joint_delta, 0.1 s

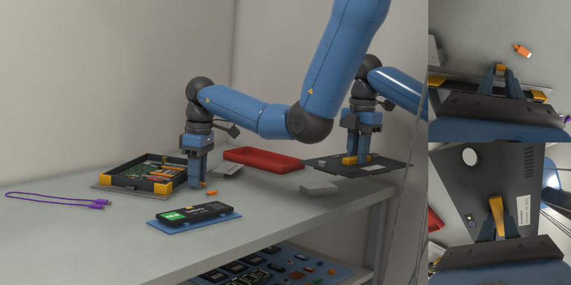R joints -46 18 94 0 -111 -79, 395 112 954, 0 0 -100, -81 -58 0, 21. L joints 43 13 87 0 -100 23, 396 512 879, -1 0 -100, -91 41 0, 28. Torso joints 767. Base. Camera -1106 594 1317, 97 -8 -22, -7 -100 6

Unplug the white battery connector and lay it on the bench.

R500500501500499500479 L500501508500490500500 B500500500
